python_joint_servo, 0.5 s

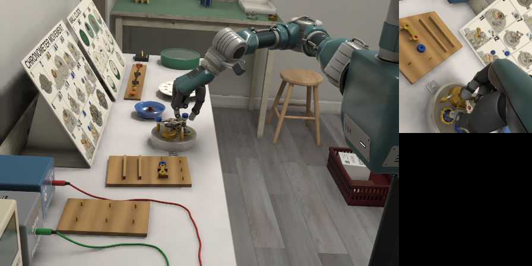R joints 115 93 -114 131 69 -56 27, 436 -295 91, 6 -5 -100, 96 27 5, 9, tips 15 30 124, 15 64 125, 6 43 74, -10 40 66, -22 39 60. Torso joints 643. Camera 600 920 623, -15 -89 -43, -99 13 8
arm.servo_j([2.008, 1.628, -1.995, 2.284, 1.209, -0.985, 0.466])
arm.gripper.move(0.009)
arm.move_thumb(0.015, 0.030, 0.124)
arm.move_index(0.015, 0.064, 0.125)
arm.move_middle(0.006, 0.043, 0.074)
arm.move_ring(-0.010, 0.040, 0.066)
arm.move_little(-0.022, 0.039, 0.060)
torso.move(0.643)

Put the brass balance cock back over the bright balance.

arm.servo_j([2.056, 1.178, -2.100, 2.292, 0.986, -1.084, 1.190])
arm.gripper.move(0.003)
arm.move_thumb(0.016, 0.036, 0.123)
arm.move_index(0.016, 0.059, 0.124)
arm.move_middle(0.006, 0.044, 0.073)
arm.move_ring(-0.010, 0.040, 0.065)
arm.move_little(-0.021, 0.039, 0.059)
torso.move(0.641)
